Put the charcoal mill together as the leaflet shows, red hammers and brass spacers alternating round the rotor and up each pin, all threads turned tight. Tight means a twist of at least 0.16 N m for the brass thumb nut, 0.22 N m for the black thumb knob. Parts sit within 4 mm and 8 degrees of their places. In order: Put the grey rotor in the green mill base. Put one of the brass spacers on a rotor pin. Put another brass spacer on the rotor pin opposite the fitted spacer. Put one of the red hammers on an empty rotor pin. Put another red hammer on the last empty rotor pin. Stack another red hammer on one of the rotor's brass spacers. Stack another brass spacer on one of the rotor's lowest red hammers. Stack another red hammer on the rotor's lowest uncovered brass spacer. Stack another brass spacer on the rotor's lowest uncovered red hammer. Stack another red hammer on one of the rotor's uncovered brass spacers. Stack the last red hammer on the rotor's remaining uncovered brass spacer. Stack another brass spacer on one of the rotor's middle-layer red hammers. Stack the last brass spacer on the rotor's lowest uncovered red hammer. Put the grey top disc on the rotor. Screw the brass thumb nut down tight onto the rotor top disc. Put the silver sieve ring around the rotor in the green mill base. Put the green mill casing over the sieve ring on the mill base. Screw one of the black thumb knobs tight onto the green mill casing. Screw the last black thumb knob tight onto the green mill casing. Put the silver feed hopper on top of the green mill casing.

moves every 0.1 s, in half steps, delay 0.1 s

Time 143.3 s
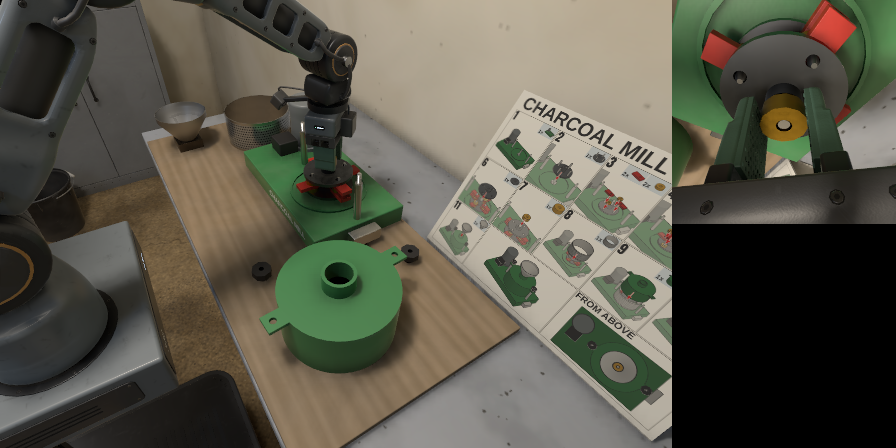C542 R497603405500600500527500596030e444511353

R500500502502624500500
R500500502502624500500
R500500502502624500500
R500500502502622500500
R500500502500622500500
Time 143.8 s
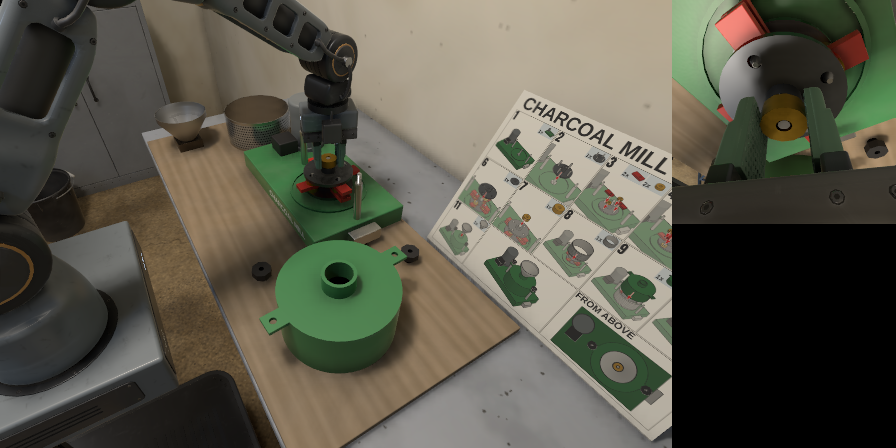C542 R497603405500600500600500508030e444511353

R500500502500616500500
R500500502502574500500
R500500502500530500500
hold
hold
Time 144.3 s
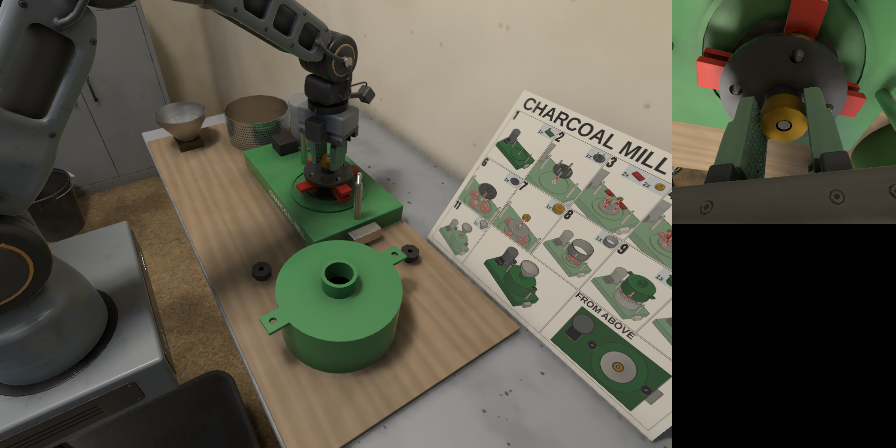C542 R497603405500600500584500445030e444511353

R500500502502500500510
R500500502502500500509
hold
R500500500500498500500
hold
hold
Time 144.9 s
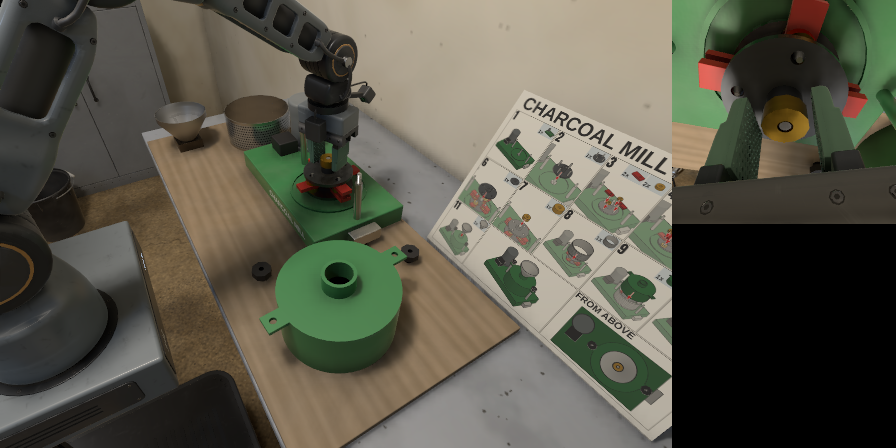C542 R497603406500600500583500445039e444511353

R500500500500492500500
R500500500500450500500
R500500500500406500500
R500500500500382498500
R500500500500376498500
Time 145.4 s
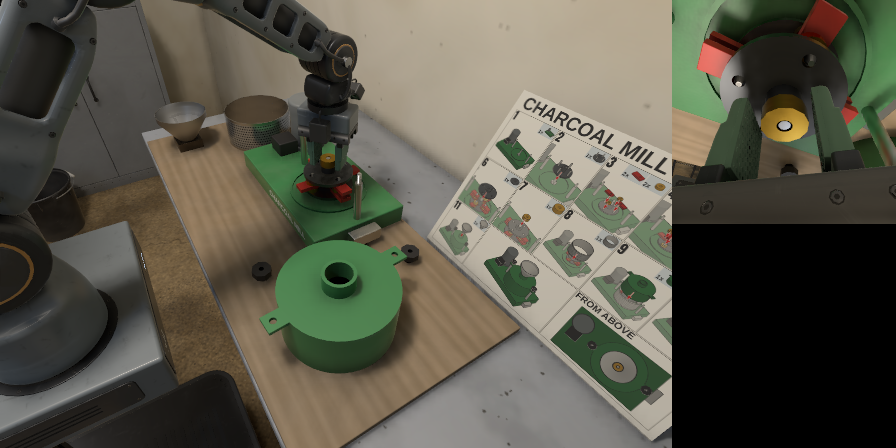C542 R497603406500600500594500465039e444511353

R500500500500378500500
R500500500500376500500
R500500500500378500500
R500500500500376500500
R500500500498378500500
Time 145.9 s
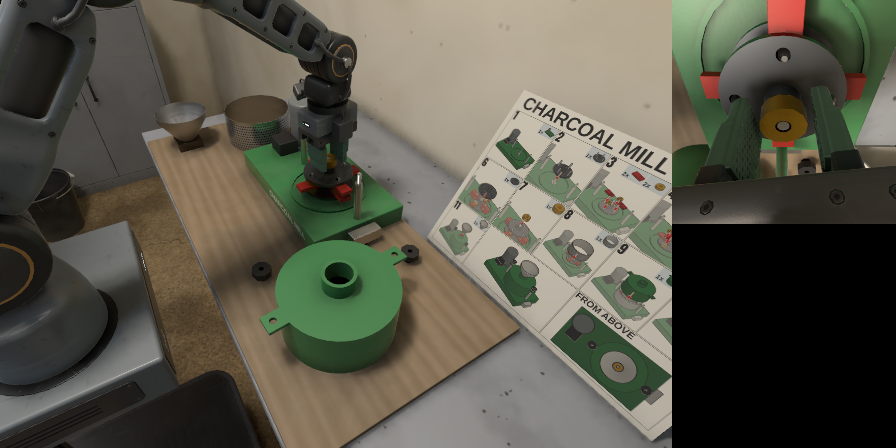C542 R497603406500600500565500576039e444511353

R500500500500376500500
R500500500500376500500
R500500500500378498500
R500500500500378498500
R500500500500376500500
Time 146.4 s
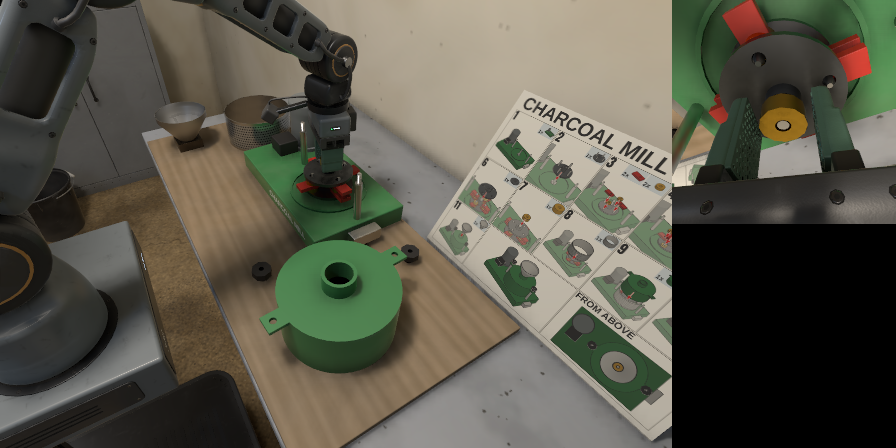C542 R497603406500600500462500592039e444511353

R500500498500376500500
R500500500500376500500
R500498500500376498500
R500500500500378498500
R500500500498378500500
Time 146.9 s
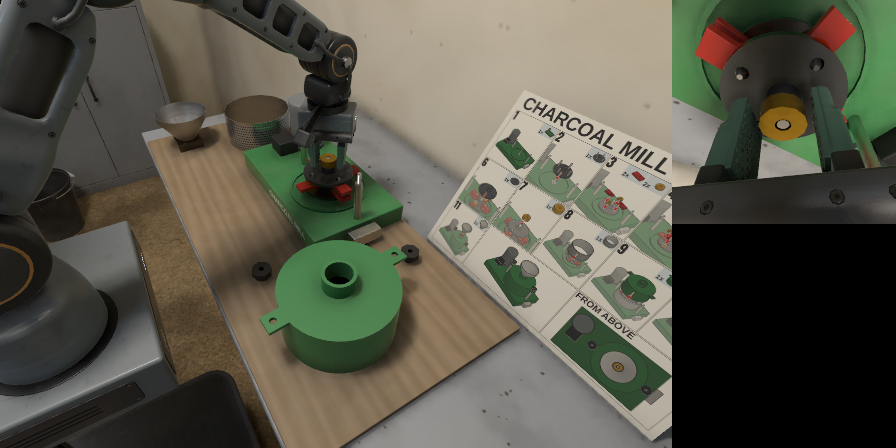C542 R497603406500600501400500506039e444511353

R500500500498378500500
R500500500500378500500
R500500500500376500500
R500500500500376500500
R500500500500376500500
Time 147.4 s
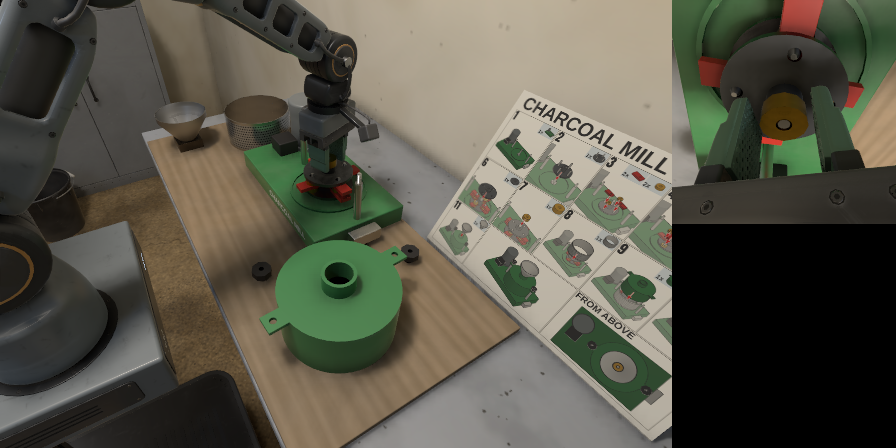C542 R497603406500600500449500414039e444511353

R500500500500378500500
R500500500500386498500
R500500500502426500500
R500498500502470500500
hold
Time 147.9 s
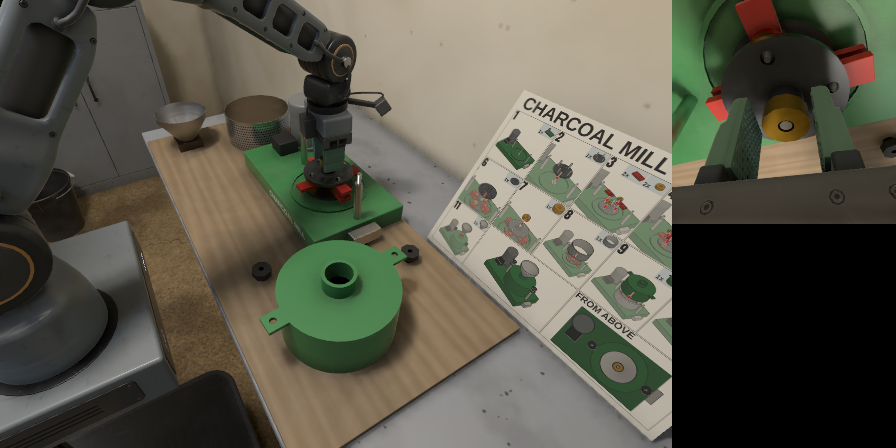C542 R497603406500600500543500410039e444511353

R500500500
R500500500498502500461
hold
R500500500500500500500
hold
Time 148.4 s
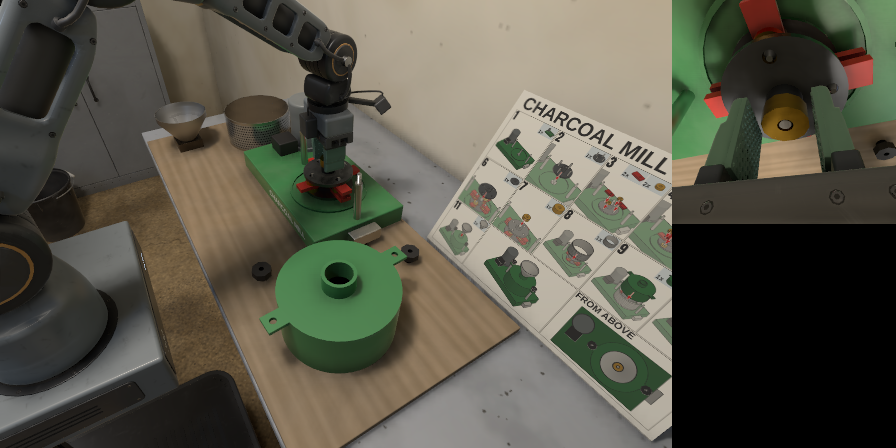C542 R497603406500600500544500410039e444511353

hold
hold
R500500500500508500500
R500500500500550500500
R500500500500594500500
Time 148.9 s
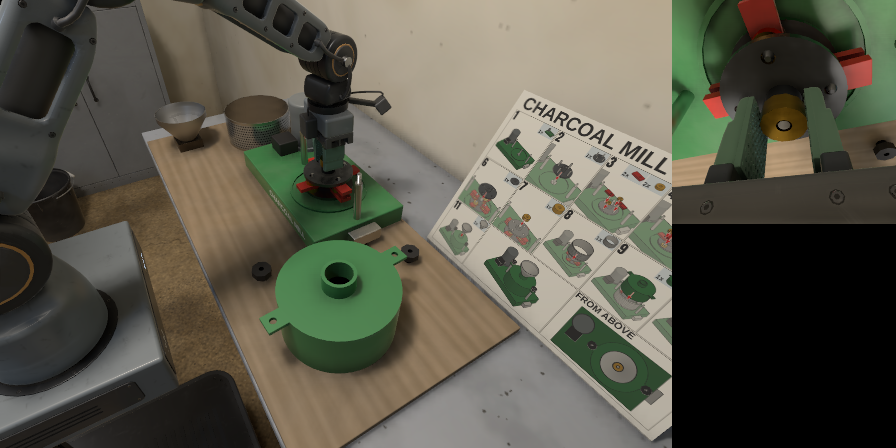C542 R497603405500600500543500410030e444511353

R500500500500618500500
R500500500502622500500
R500500502502622500500
R498500502500622500500
R498500502502622500500
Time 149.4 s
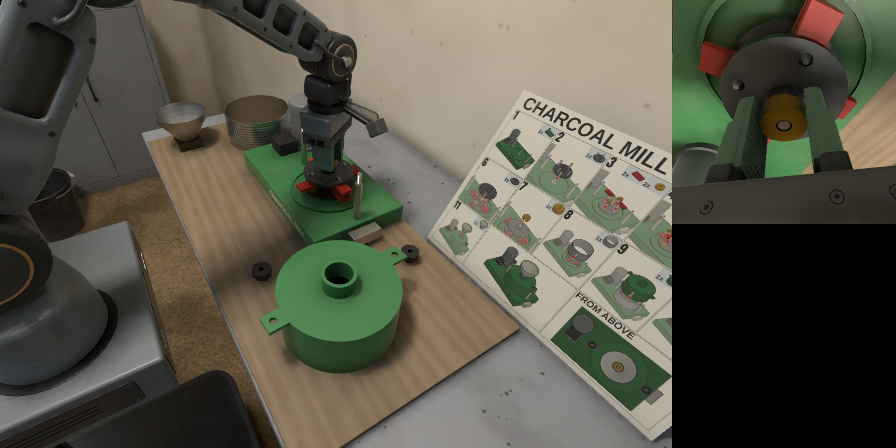C542 R497603405500600500449500414030e444511353

R500500502502624500500
R500500502502622500500
R500500502502624500500
R500500502502624500500
R500500502502624500500
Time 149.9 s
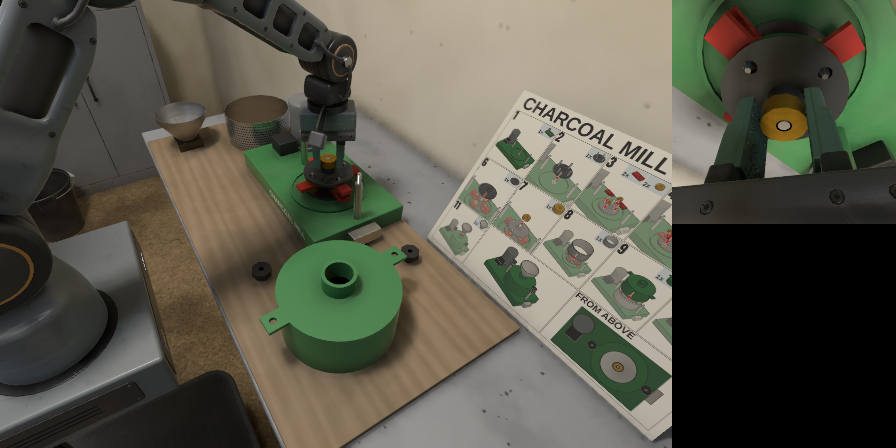C542 R497603405500600500400500507030e444511353

R500500502502624500500
R500500502502624500500
R500500502502622500500
R500500502502624500500
R500500502502624500500
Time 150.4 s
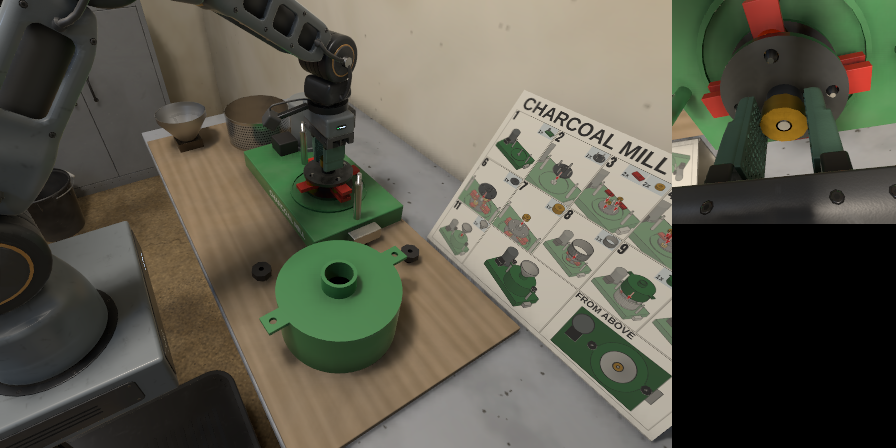C542 R497603405500600500462500592030e444511353

R500500502502622500500
R500500502502624500500
R500500502502624500500
R500500502502624500500
R500500502502622500500
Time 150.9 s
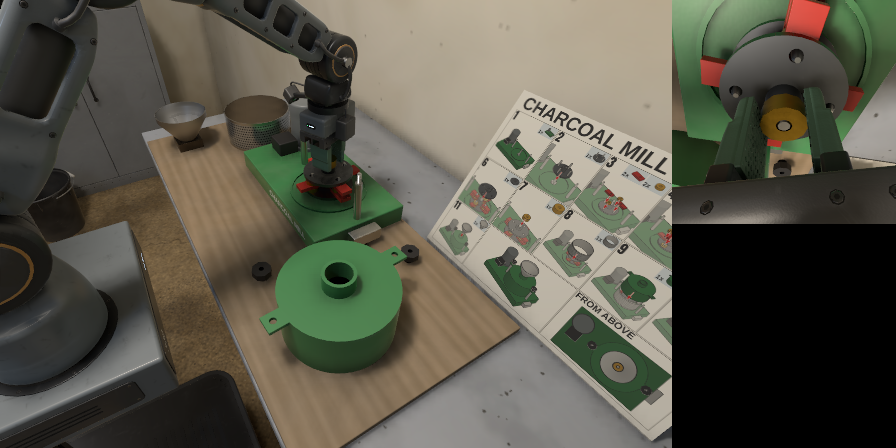C542 R497604405500600500557500582030e444511353

R500500500500622500500
R500500500500624500500
R500500500502624500500
R500500500500616500500
R500500500500574500500
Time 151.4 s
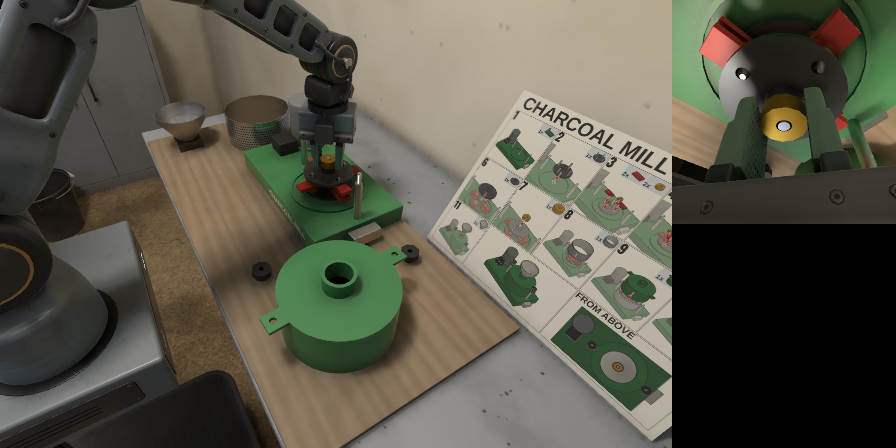C542 R497604405500600500597500475030e444511353

hold
R500500500500504500500
hold
R500500500500500500510
R500500500500500500509
hold
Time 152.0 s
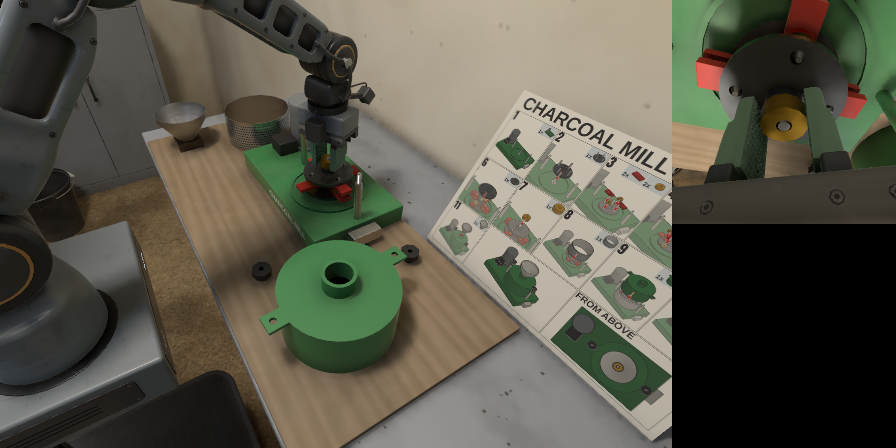C542 R497604405500600500584500445030e444511353

hold
R500500500500492500500
R500500500500452500500
R500500500500408500500
R500500500500384500500
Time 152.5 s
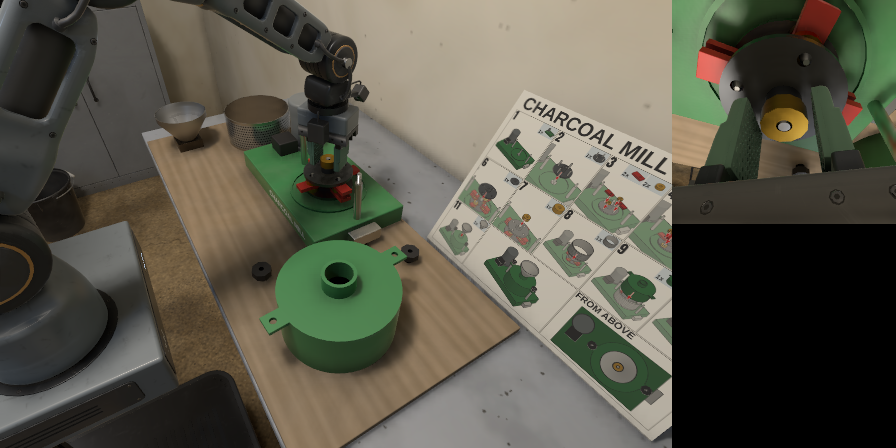C542 R497604406500600500590500457039e444511353

R500500500500378498500
R500500500500380498500
R500500500500380500500
R500500500500380500500
R500500500500378500500
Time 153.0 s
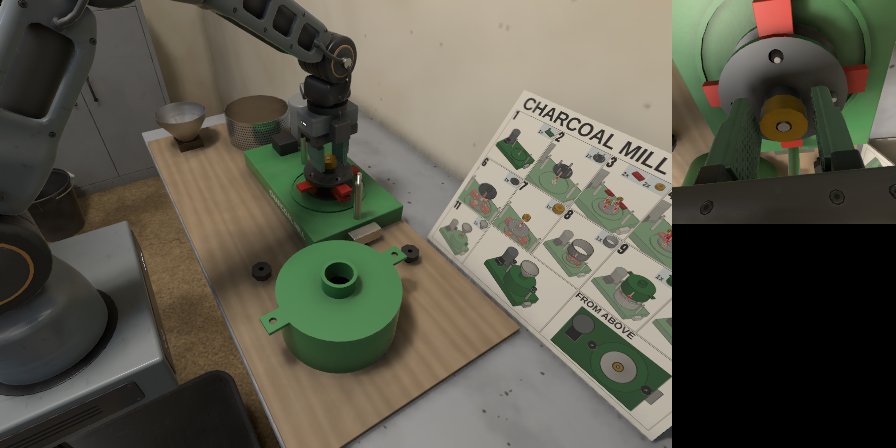C542 R497604406500600500575500566039e444511353

R500500500500378500500
R500500500498378500500
R500500500498378500500
R500500500500388500500
R500500500500428500500
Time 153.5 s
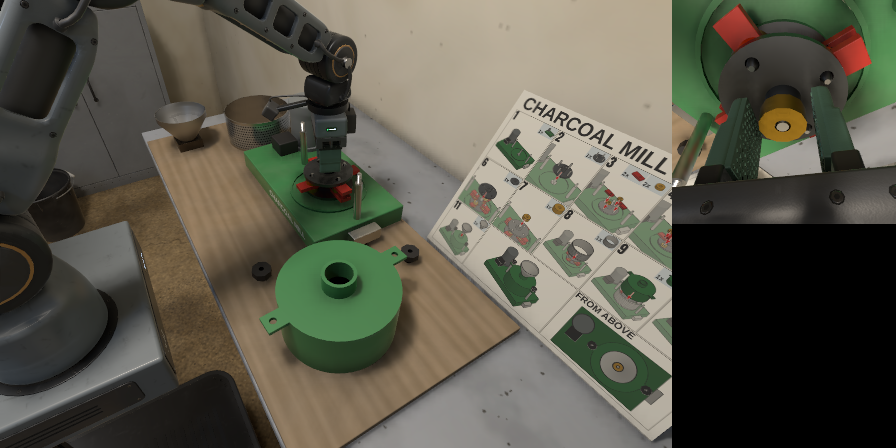C542 R497604406500600500485500599039e444511353

hold
R500500500500496500500
R500500500
R500500500500500500461
hold
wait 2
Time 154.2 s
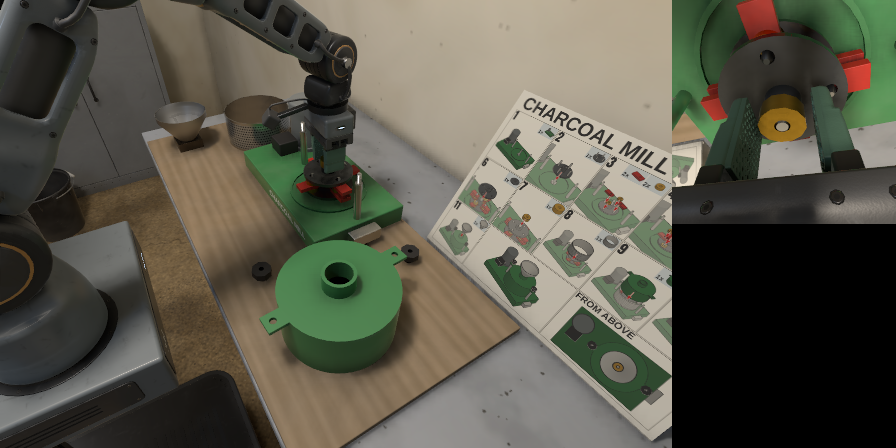C542 R497604406500600500455500589039e444511353

hold
hold
R500500500500508500500
R500500500502542500500
R500500500502580500500
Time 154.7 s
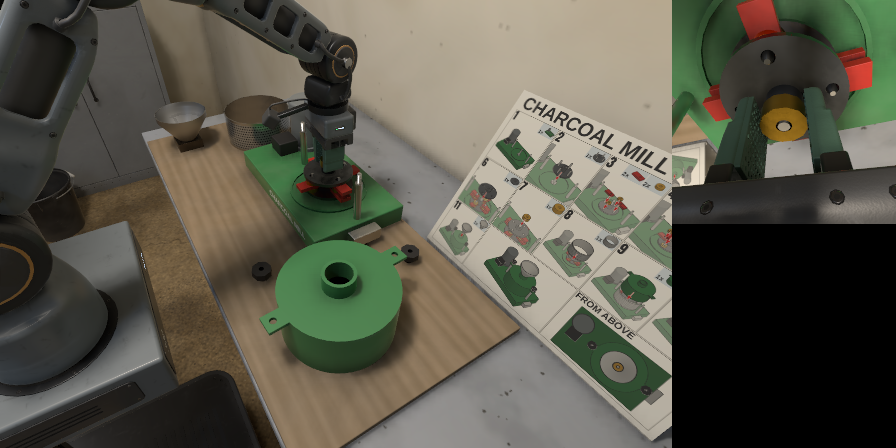C542 R497604405500600500460500591030e445511353

R500500500500600500500
R500500500500604500500
R500500502502604500500
R498500502502602500500
R498500502502604500500
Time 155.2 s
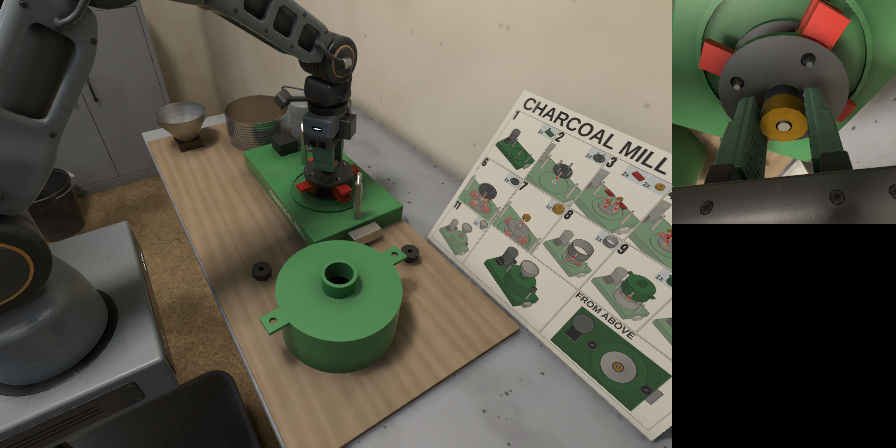C542 R497604405500600500546500589030e444511353

R500500502502604500500
R500500502502602500500
R500500502502602500500
R500500502502594500500
R500500502502582500500
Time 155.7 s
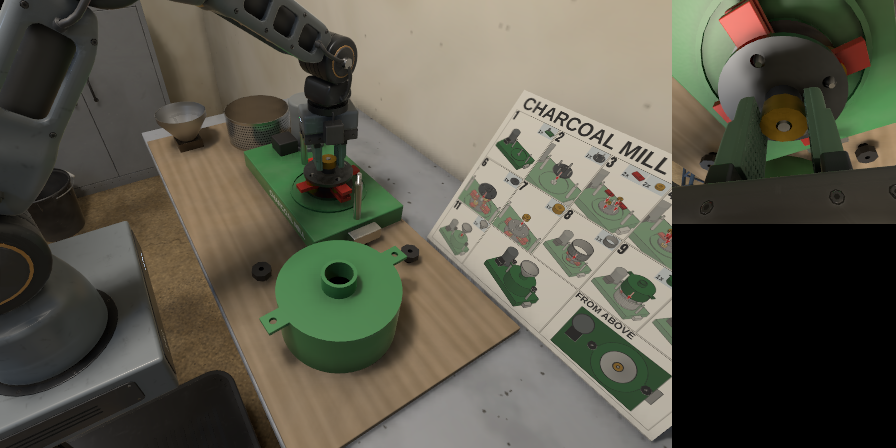C542 R497604405500600500596500526030e445512353

R500500502502562500500
R500500502500544500500
R500500500500524500500
hold
hold
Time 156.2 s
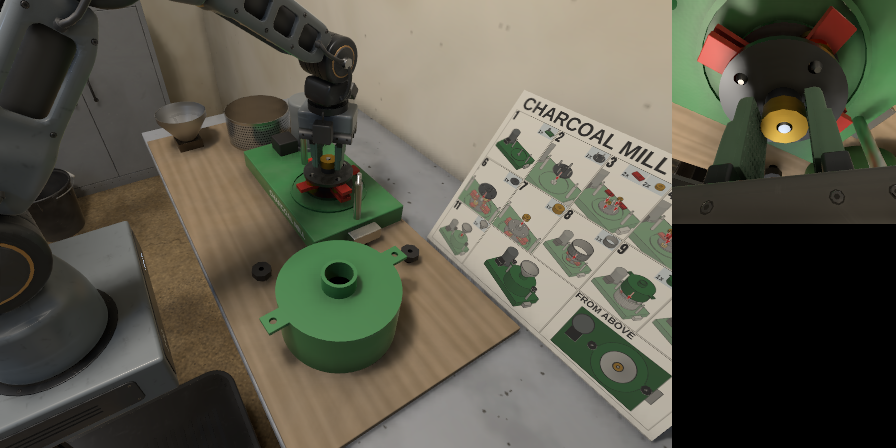C542 R497604406500600500597500478031e445512353

R500500498500502500510
R500500498500502500507
hold
hold
R500498500
R500490502
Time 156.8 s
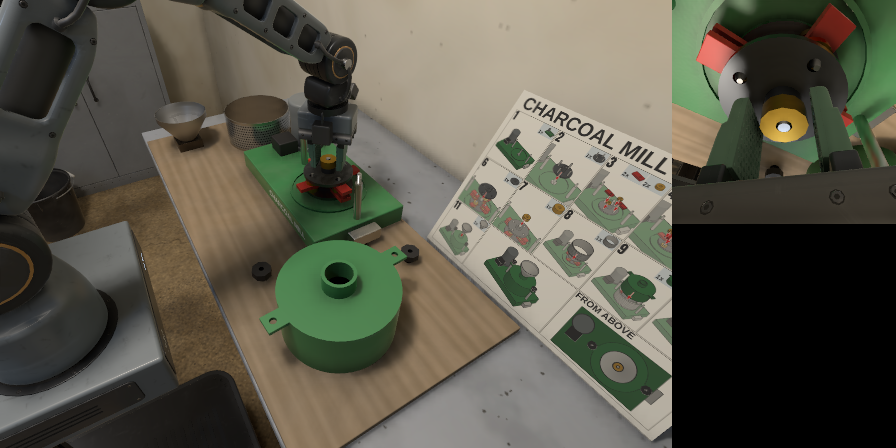C542 R497604405500600500597500477038e444511353

R498478502
R498462502500498500500
R493450505500492500500
R479448521500476500500
R462454540500458500500
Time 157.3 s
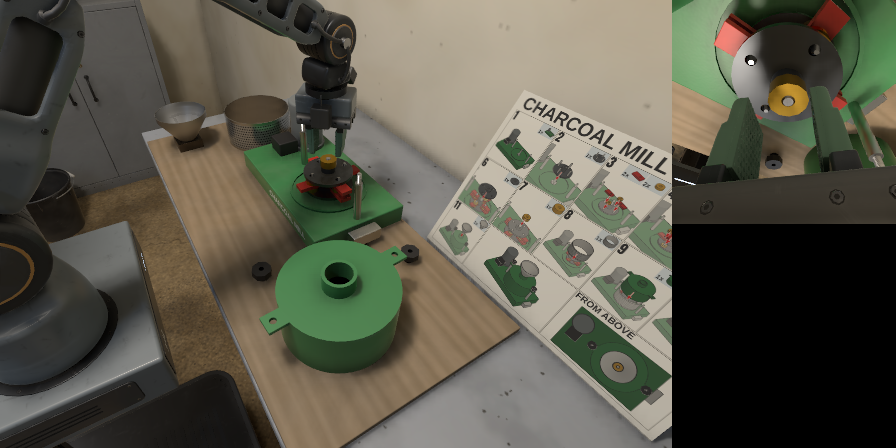C542 R496597406500600500598500479038e442509351

R441466564500434500500
R425478580500414500500
R415488592498404500500
R415492594500402500500
R415500592500402500500
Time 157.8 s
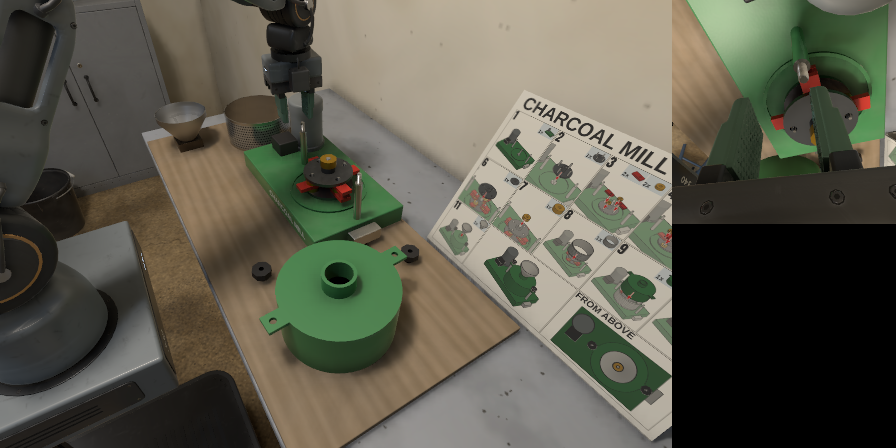C542 R478588426500600500588500548038e436509357

R419514588500406500500
R422538583500412500500
R429558578500420502500
R438570568500428502500
R446570559502438500500
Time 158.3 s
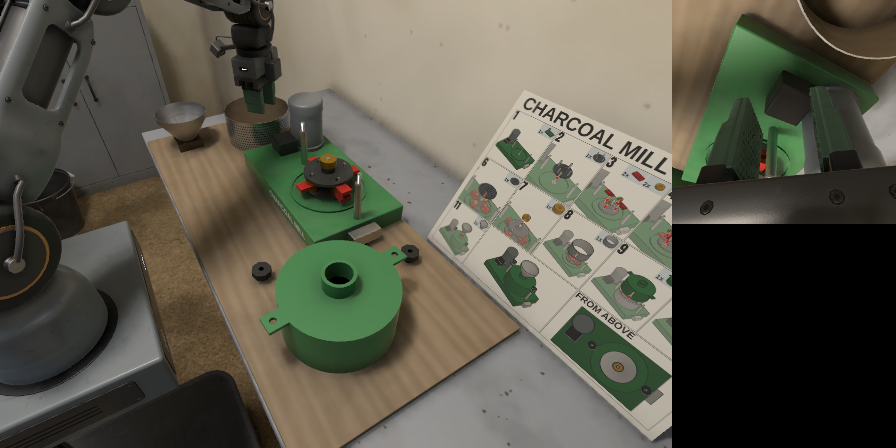C542 R460595446500600499533501594038e430518371

R462556542502456500500
R476538526502472500500
R490518512502486500500
hold
hold
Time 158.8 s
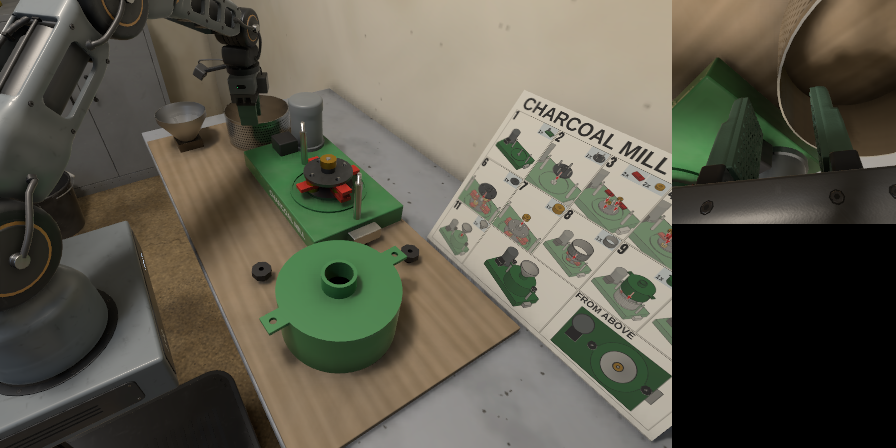C542 R451607456500600500497500600038e427527379

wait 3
R502500500
hold
R502500500
hold
hold
R500510500500500500484
R500520498
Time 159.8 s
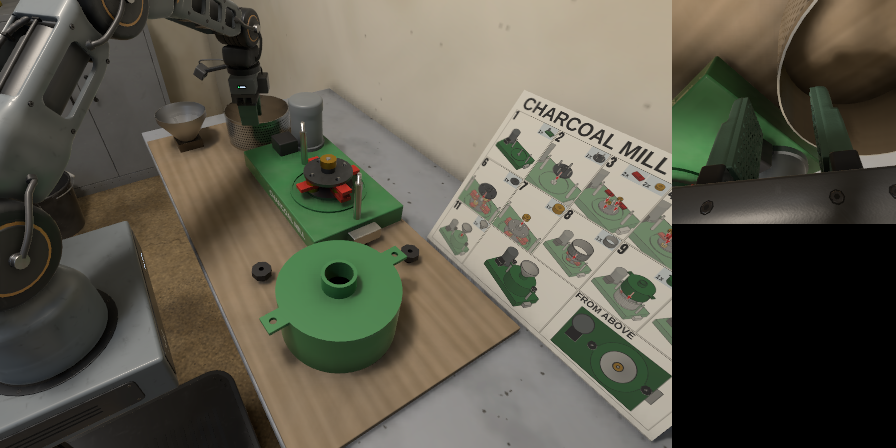C542 R451607456500600500497500600038e428527379

R502532498
R502538500
R500532500
R500520500
R500508498500500502500
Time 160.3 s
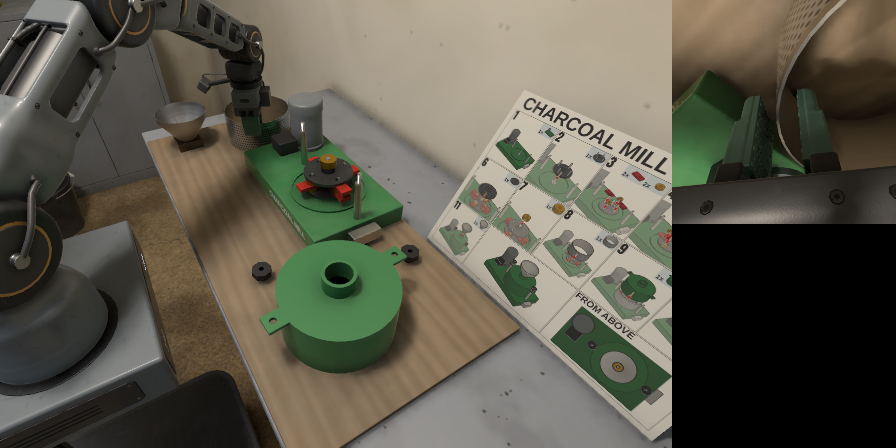C542 R451615456500600500497500600022e428530381

hold
hold
hold
R500500500500500500478
hold
hold
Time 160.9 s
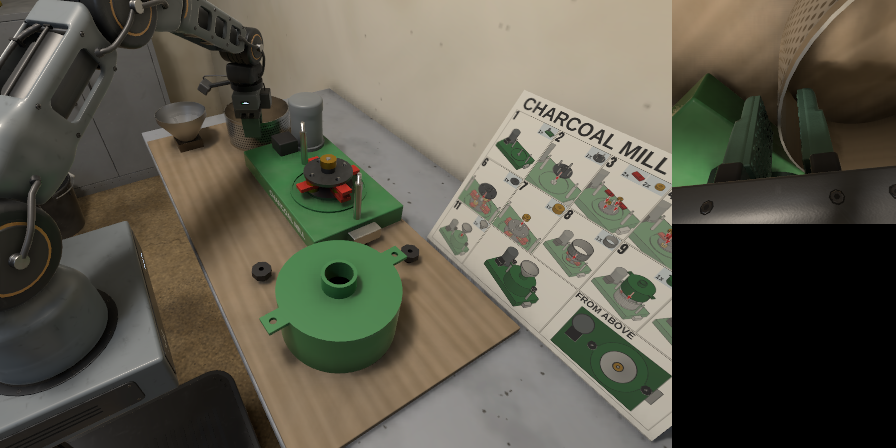C542 R451616455500600500497500600022e428530381

hold
hold
hold
R500492500
R502478498500502500500
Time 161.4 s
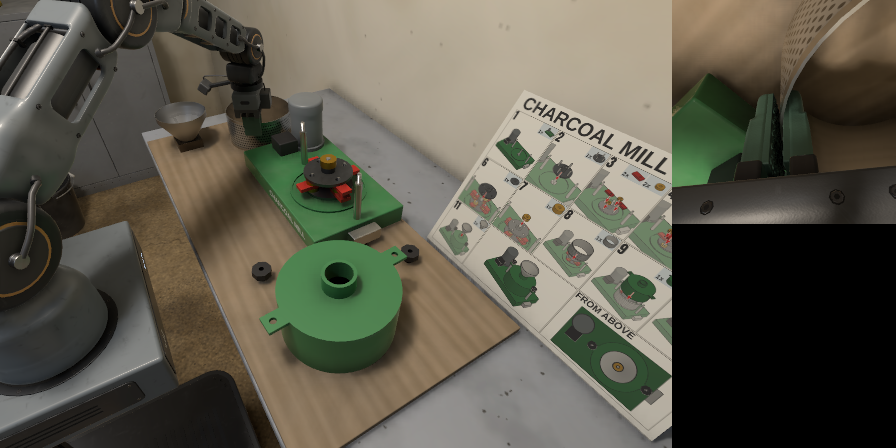C542 R451616455500600500497500600005e428530381

R503452495500506500500
R507422491502510500500
R508396487502512500500
R509382480502516500500
R511378480502518500500
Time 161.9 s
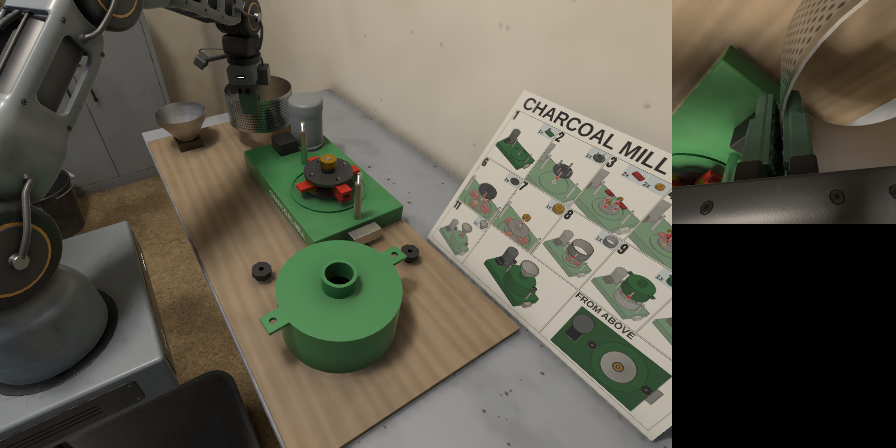C542 R452598453500600499505501600005e428524377

R511380478502520500500
R517392467502528500500
R525410452500544500500
R538438429500562500500
R547464412502578500500
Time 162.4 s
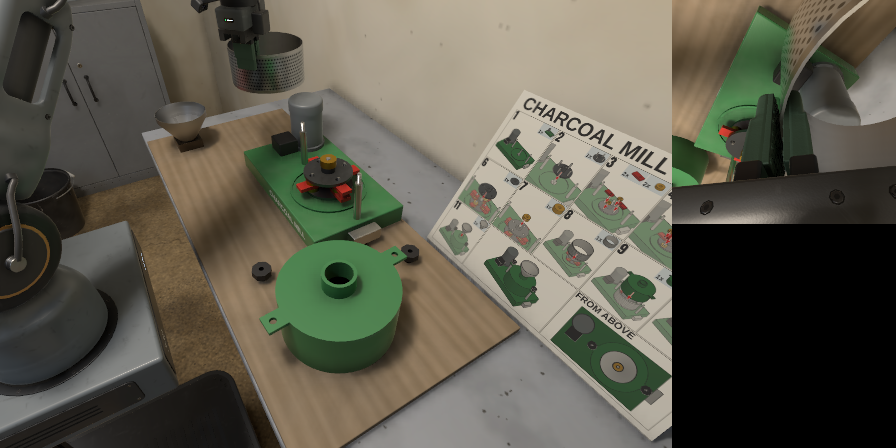C542 R456573445500600499528501596005e427513366

R553486399502588500500
R554496394500592500500
R553512399500590500500
R552530403500586498500
R546550416500576498500
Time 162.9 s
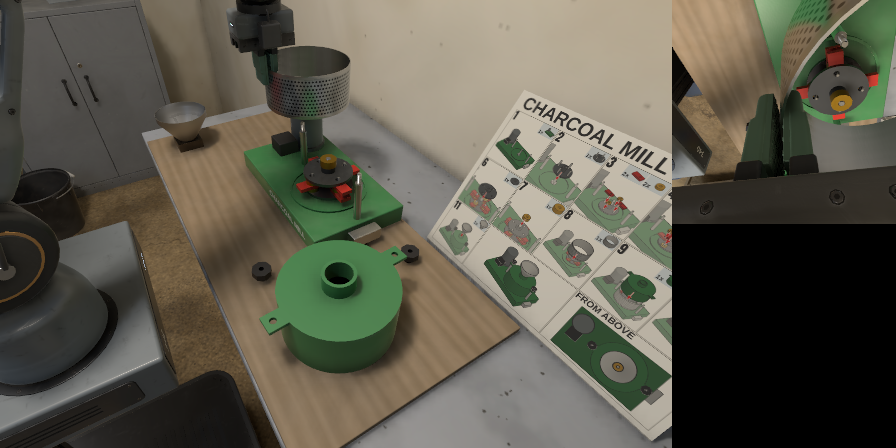C542 R469570420499600500588501548005e427502349

R535568436500558498500
R522580458500538498500
R513584478500518498500
R505580491500506498500
R502576498
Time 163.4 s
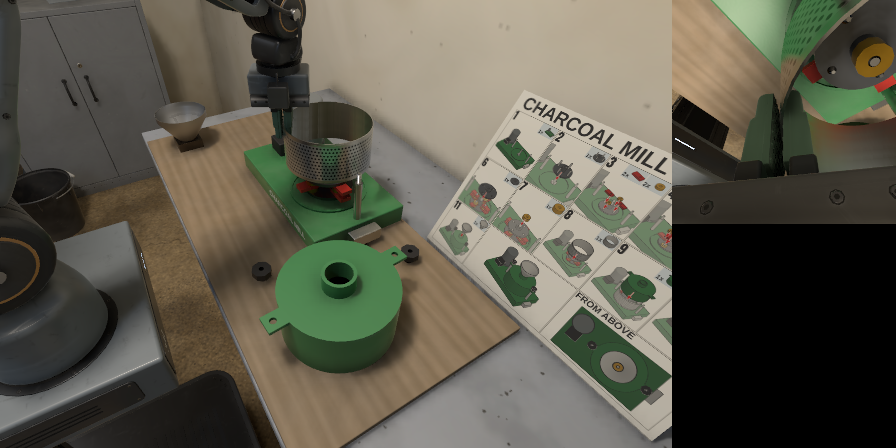C542 R477590405499600499600501503005e430501345

R500562500
R500542500
R500522500
R500508500
hold
